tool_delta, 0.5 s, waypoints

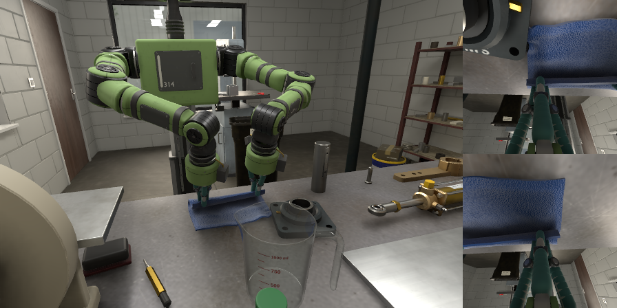R -85 333 592, -8 95 31, -73 16 -66, 5. L 64 325 629, -7 95 31, -73 16 -66, 5. Camera 372, -1 32 95, 100 3 0

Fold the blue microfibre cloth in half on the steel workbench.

R554528484491515500495 L553527485492515500496
